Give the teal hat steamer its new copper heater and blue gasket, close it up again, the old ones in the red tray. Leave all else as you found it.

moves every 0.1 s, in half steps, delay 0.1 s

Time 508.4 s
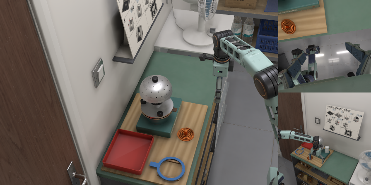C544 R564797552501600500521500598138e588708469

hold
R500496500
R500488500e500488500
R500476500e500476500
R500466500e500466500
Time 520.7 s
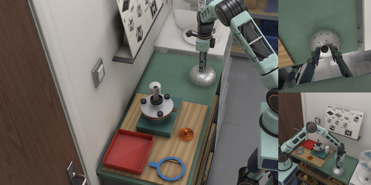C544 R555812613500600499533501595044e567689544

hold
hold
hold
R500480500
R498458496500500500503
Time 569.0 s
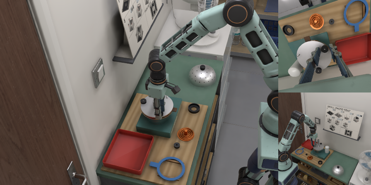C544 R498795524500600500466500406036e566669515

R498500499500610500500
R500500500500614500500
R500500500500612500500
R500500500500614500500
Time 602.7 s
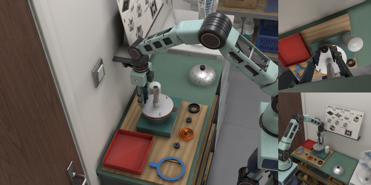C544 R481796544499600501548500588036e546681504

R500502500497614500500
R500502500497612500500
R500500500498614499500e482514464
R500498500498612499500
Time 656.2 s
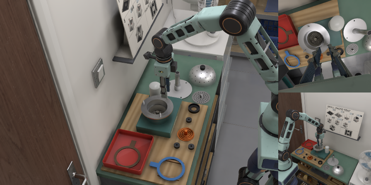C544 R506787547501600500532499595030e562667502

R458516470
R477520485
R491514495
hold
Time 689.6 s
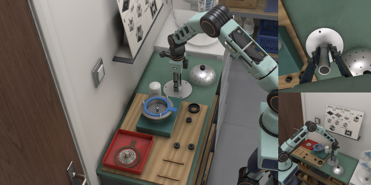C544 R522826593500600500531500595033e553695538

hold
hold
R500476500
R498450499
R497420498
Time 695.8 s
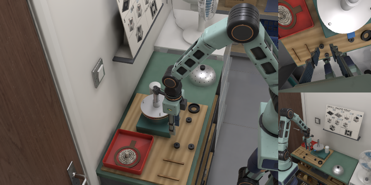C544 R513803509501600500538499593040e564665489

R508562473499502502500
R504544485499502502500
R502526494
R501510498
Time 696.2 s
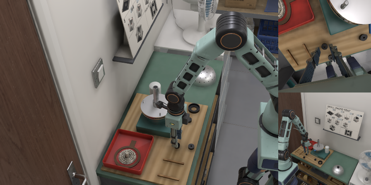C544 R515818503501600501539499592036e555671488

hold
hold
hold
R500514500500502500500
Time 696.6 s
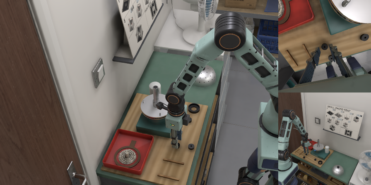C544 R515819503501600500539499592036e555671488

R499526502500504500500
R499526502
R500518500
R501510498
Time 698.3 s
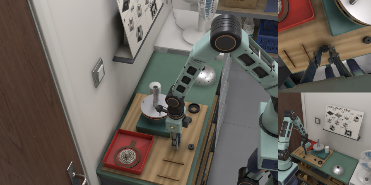C544 R514821503501600500531499595025e552673489

R498426519500412500500e555462520
R496422532500400497500
R494424541501396498500
R491430548500396500500
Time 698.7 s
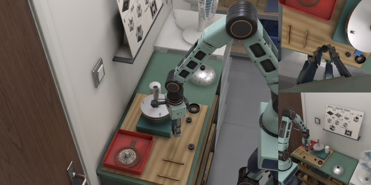C544 R514805508501600500465500594025e564665494

R490436555500396500500
R490442563500394500500
R490448565500396500500
R489454570500396500500
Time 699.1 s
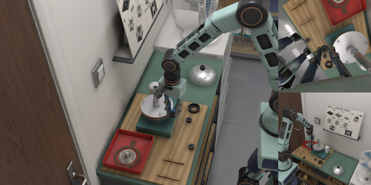C544 R512791521500600500409500541025e573661502

R487458573500396500500
R487464576500394500500
R487470579502396501500
R488480571502406501500
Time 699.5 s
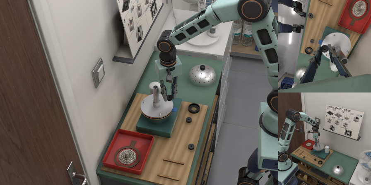C544 R509782537501600499407500464025e577662510

R490490563500420500500
R491502544500440500500
R496512525502462501500
R498510509502482501500
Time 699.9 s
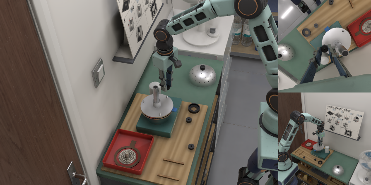C544 R507781549501600499438500421025e576665519

hold
hold
hold
R500518500
R500536500
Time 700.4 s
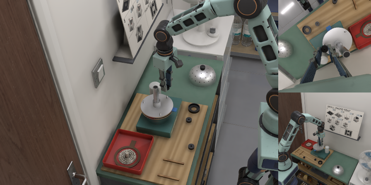C544 R507781549500600499442500418025e576666520

R500544500
R500542500
R500534500
R500522500
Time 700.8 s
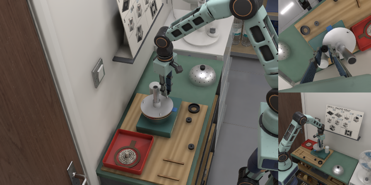C544 R507790550501600499442500418025e573669523

R500510500
hold
hold
hold
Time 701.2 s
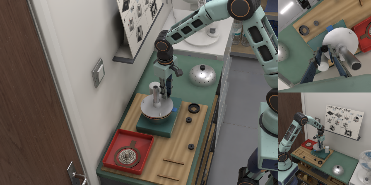C544 R507793549500600499442500418025e572670524

R500506500
R499512502500508500500
R499510502500548500500
R500504500500592500500
R500502500500614500500
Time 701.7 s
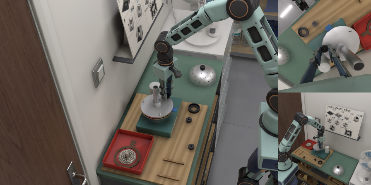C544 R507795550501600499437500423025e571670523

R500502500500618500500
R500502500500616500500
R500502500500618500500
R500502500500616500500e480500467
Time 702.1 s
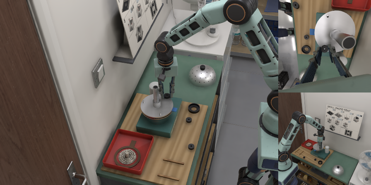C544 R507795550500600500400500508025e568669517

R500502500500616500500
R500502500500618500500
R500502500500618500500
R500502500500618500500
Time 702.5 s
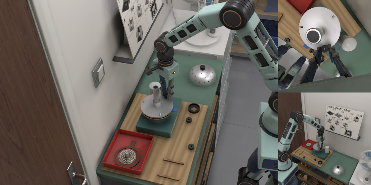C544 R507795550500600500443500582025e564669511

R500502500500618500500
R500502500500616500500
R500502500498618499500
R500502500498618499500
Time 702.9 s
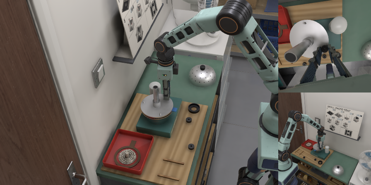C544 R507795550500600500528500596025e560670505

R500502500500616500500
R500502500500616500500e477510467
R500502500500618500500
R500502500500616500500
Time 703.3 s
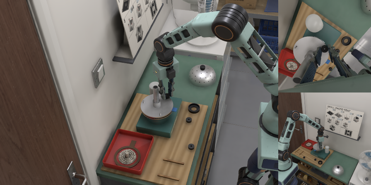C544 R507795550501600500593499538025e556672499

R500502500500616500500
R500502500498618499500
R500502500498618499500
R500502500500618500500e474522465
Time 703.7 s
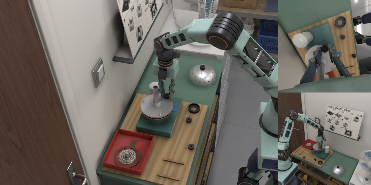C544 R507795550501600500588499452025e551674492

R500502500501616498500
R500502500500616497500
R500502500498616499500
R500500500498618499500
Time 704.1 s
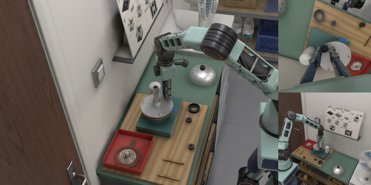C544 R507795550500600500518500402025e546679485

R500500500500618497500
R500500500500616497500
R500500500500608500500e475534470
R500500500500568500500
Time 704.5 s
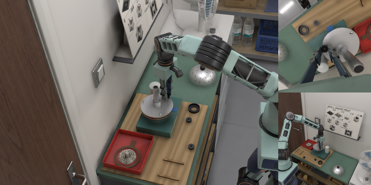C544 R507795550501600500434500424025e541685479

hold
R500500500500504500500
hold
hold
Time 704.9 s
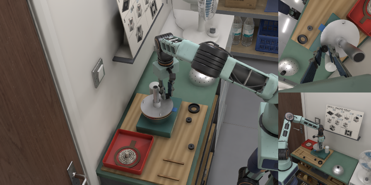C544 R507795550500600500415500448025e538688476

R500500500500498500511
hold
R500500500500500500500
hold
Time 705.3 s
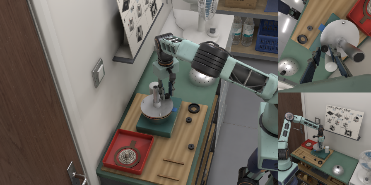C544 R507795550500600500415500447036e539688476

R500500500500492500500
R500500500500454500500
R500500500500412500500
R502500501500394500500
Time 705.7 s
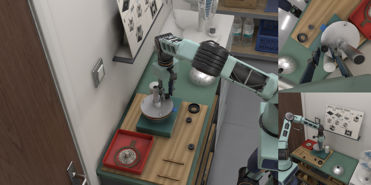C544 R507795550501600500424500435036e539687477

R500500500502390501500
R500498500502390501500
R500498500500388500500
R500500500500388500500
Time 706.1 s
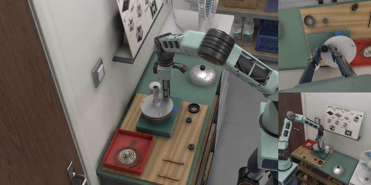C544 R507795550501600500495500400036e545680483

R500500500500390500500
R500500500500390500500e518484526
R499500502499390502500
R500500500500390500500
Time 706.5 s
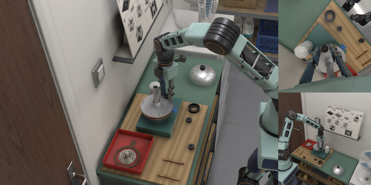C544 R507795550501600500571499430036e549676490

R500498500500390500500
R501500498500390500500
R500500500499392502500
R500500500500390500500
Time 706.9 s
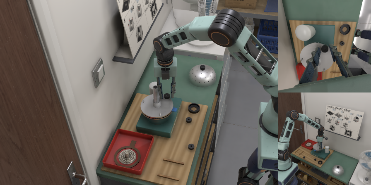C544 R507795550501600500600499507036e554673497

R500500500500390500500
R500500500500392500500
R500500500500390500500
R500500500500388500500
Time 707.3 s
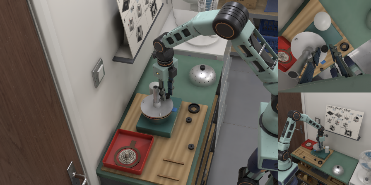C544 R507795550501600500562499578036e558671503

R500500500499390502500
R500500500499390502500
R502500501500390500500e513498520
R500500500500392500500
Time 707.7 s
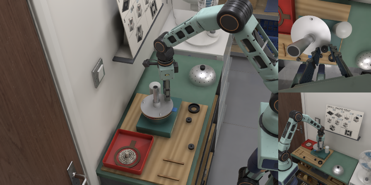C544 R507795550501600500482500598036e562669509

R498500499500390500500
R500500500502390501500
R500500500500390500500
R500500500500388500500
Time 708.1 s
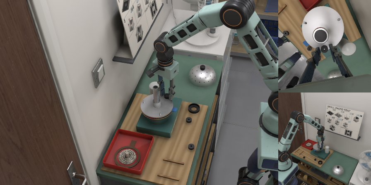C544 R507795550501600500415500553036e565669513

R500500500500390500500
R501500498500392500500
R500500500500394500500
R502500501500412500500
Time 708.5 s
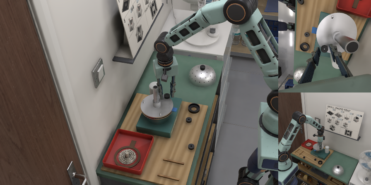C544 R507795549501600500404501472036e569670519

R502500501500438500464
R500500500500468500500
hold
hold
